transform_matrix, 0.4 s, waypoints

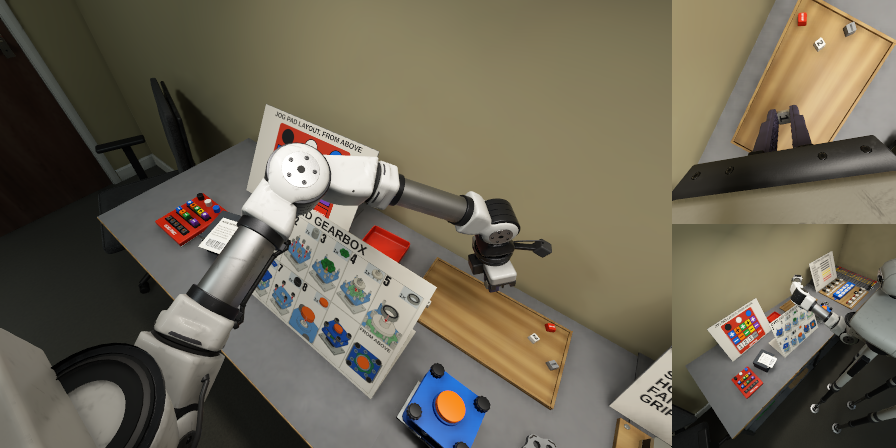R 860 -242 125, 23 -26 -94, -74 -67 0, 17. Base. Camera 336 -193 727, 53 42 -74, 64 -77 2
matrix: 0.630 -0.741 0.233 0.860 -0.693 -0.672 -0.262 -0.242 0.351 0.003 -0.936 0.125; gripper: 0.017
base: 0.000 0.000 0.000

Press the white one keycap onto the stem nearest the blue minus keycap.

matrix: 0.784 -0.547 0.293 0.840 -0.513 -0.837 -0.191 -0.103 0.350 0.000 -0.937 0.177; gripper: 0.009
